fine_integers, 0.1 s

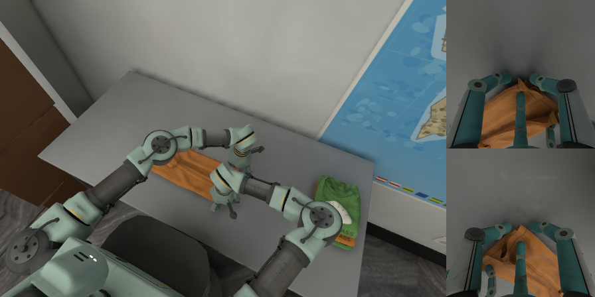R 431 -77 20, 3 3 -100, -29 96 2, 38, tips 0 -27 147, 24 14 147, -23 14 147. L 583 -72 20, -2 2 -100, -23 -97 -2, 37, tips 0 26 146, 24 -13 147, -23 -13 146. Base. Camera 146 -188 888, 49 21 -85, 43 -90 3
43084,-7709,1973,-4498,30737,322,3789,0,-2664,14668,2361,1377,14673,-2307,1378,14703,58302,-7200,1954,-31015,3663,377,3726,0,2643,14643,2353,-1309,14670,-2305,-1313,14631,0,0,0

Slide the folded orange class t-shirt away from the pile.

43118,-7709,1680,-4502,30739,318,3817,0,-2716,14724,2347,1379,14678,-2293,1380,14708,58277,-7229,1753,-31016,3664,378,3717,0,2685,14637,2388,-1376,14669,-2335,-1387,14624,-1,-2,-5
